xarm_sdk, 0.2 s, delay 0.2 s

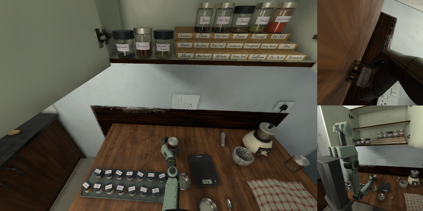R 656 157 71, 95 -17 -27, 20 98 9, 96, tips 20 -1 149, 27 113 150, 5 114 150, -16 114 146. Base. Head 24 38. Camera 109 35 904, 72 32 -62, 40 -92 0
arm.set_servo_cartesian([655.7, 157.4, 70.7, 162.1, 73.3, 151.1])
arm.set_gripper_position(705)
arm.move_thumb(19.8, -1.3, 148.8)
arm.move_index(27.5, 113.3, 150.2)
arm.move_middle(5.0, 113.5, 150.1)
arm.move_ring(-16.4, 114.2, 145.7)
base.move(0.0, 0.0, 0.0)
head.move(23.8, 38.0)

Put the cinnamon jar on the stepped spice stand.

arm.set_gripper_position(433)
arm.move_thumb(19.9, 11.6, 148.8)
arm.move_index(27.4, 100.6, 150.2)
arm.move_middle(5.0, 100.5, 150.1)
arm.move_ring(-16.3, 100.4, 145.7)
base.move(0.1, 0.0, 0.0)
